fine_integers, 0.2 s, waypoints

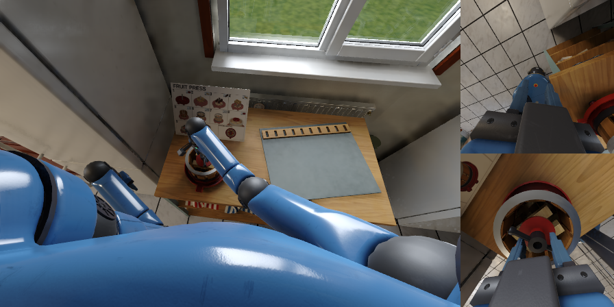R 473 183 155, 0 0 -100, -55 -83 0, 50. L 268 484 125, -1 0 -100, 82 -57 -1, 36. Base. Camera 95 8 910, 47 6 -88, 12 -99 0
47301,18328,15537,-30087,9040,-59,5030,26820,48375,12461,-27812,-14492,118,3551,0,0,0

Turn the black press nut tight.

47317,18340,15506,-28767,12642,-57,5017,26812,48382,12463,-27813,-14492,116,3551,-3,-14,0
